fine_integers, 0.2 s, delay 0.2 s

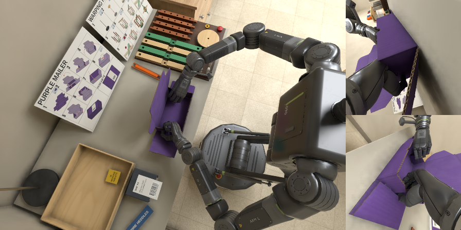R 507 -104 25, 34 5 -94, -3 100 4, 26, tips 16 32 121, 21 74 125, 4 73 125, -12 73 122, -28 74 109. L 529 102 45, 91 5 -40, -6 100 -1, 0, tips 16 -38 105, 19 -51 108, 7 -45 63, -10 -43 56, -22 -42 51. Base. Camera 400 315 999, 9 -30 -95, -95 -30 0
50729,-10440,2536,-361,27884,644,2629,1580,3239,12118,2058,7415,12535,361,7320,12545,-1226,7267,12204,-2787,7382,10923,52892,10175,4505,-640,19826,314,0,1646,-3769,10533,1908,-5150,10818,658,-4531,6251,-962,-4286,5589,-2194,-4196,5055,0,0,0

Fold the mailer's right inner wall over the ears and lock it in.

50841,-11244,4489,-321,27890,563,6343,1270,-654,12216,2113,7269,12530,361,7211,12516,-1222,7233,12201,-2797,7476,10922,52976,10511,3498,-547,19540,363,0,2026,-5713,9241,2394,-3291,9279,659,-4523,6294,-970,-4304,5580,-2162,-4198,5046,1,-6,1
